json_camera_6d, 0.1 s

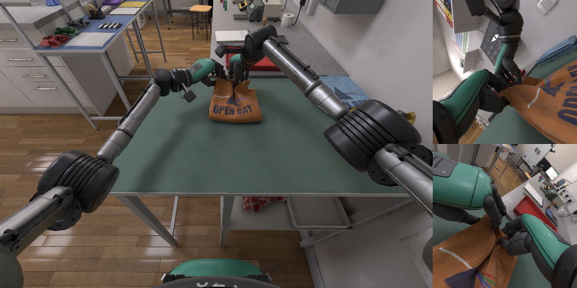R 72 -231 661, -1 60 80, -24 -78 58, 0, tips 18 44 122, 26 53 125, 4 55 125, -13 48 122, -28 51 109. L 16 -234 643, 56 11 82, -56 78 28, 3, tips 16 -38 124, 22 -57 125, 5 -55 126, -13 -52 123, -28 -52 109. Base. Head 0 45. Camera 1314, 0 -63 -78
{"right": {"position": [0.072, -0.231, 0.661], "rotation": [-0.970, 0.189, -0.151, -0.242, -0.780, 0.577], "gripper": 0.000, "thumb": [0.018, 0.044, 0.122], "index": [0.026, 0.053, 0.125], "middle": [0.004, 0.055, 0.125], "ring": [-0.013, 0.048, 0.122], "little": [-0.028, 0.051, 0.109]}, "left": {"position": [0.016, -0.234, 0.643], "rotation": [0.612, 0.612, -0.502, -0.556, 0.784, 0.278], "gripper": 0.003, "thumb": [0.016, -0.038, 0.124], "index": [0.022, -0.057, 0.125], "middle": [0.005, -0.055, 0.126], "ring": [-0.013, -0.052, 0.123], "little": [-0.028, -0.052, 0.109]}, "base": [0.000, 0.000, 0.000], "head": [0.000, 0.785]}

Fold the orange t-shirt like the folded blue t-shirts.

{"right": {"position": [0.072, -0.231, 0.660], "rotation": [-0.970, 0.189, -0.152, -0.242, -0.781, 0.576], "gripper": 0.000, "thumb": [0.019, 0.066, 0.111], "index": [0.020, 0.037, 0.118], "middle": [0.005, 0.046, 0.121], "ring": [-0.013, 0.049, 0.122], "little": [-0.028, 0.050, 0.109]}, "left": {"position": [0.016, -0.233, 0.643], "rotation": [0.612, 0.611, -0.502, -0.556, 0.784, 0.277], "gripper": 0.000, "thumb": [0.018, -0.064, 0.111], "index": [0.020, -0.043, 0.119], "middle": [0.005, -0.046, 0.121], "ring": [-0.013, -0.050, 0.122], "little": [-0.028, -0.053, 0.109]}, "base": [0.000, 0.000, 0.000], "head": [0.000, 0.784]}
